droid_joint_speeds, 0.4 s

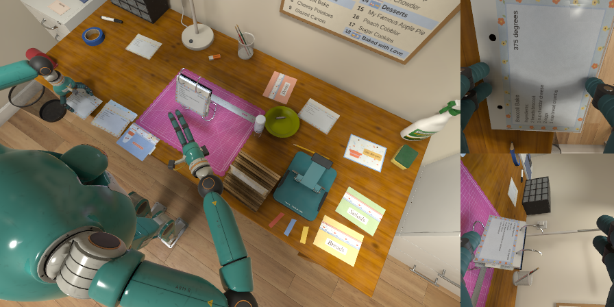R joints 24 80 -35 131 -22 10 98, 396 -126 283, 45 88 -15, 17 8 98, 120, tips 0 -69 145, 12 68 147, -12 68 146. L joints 6 76 -15 100 73 -76 16, 323 500 25, -1 -1 -100, -100 0 1, 99, tips 0 60 145, 12 -56 146, -12 -56 146. Torso joints 484. Base. Camera 218 -458 948, 28 20 -94, 55 -83 -1

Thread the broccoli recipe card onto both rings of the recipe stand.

[0.00, 0.00, 0.00, 0.00, 0.00, 0.00, 0.00, 0.05, 0.000, 0.000, 0.000, 0.000, 0.000, 0.000, 0.000, 0.000, 0.000, 0.01, -0.02, -0.02, -0.02, -0.02, 0.01, 0.00, 0.33, 0.000, 0.000, 0.000, 0.000, -0.002, 0.001, 0.000, -0.002, 0.001, 0.000, 0.000, 0.000, 0.000]
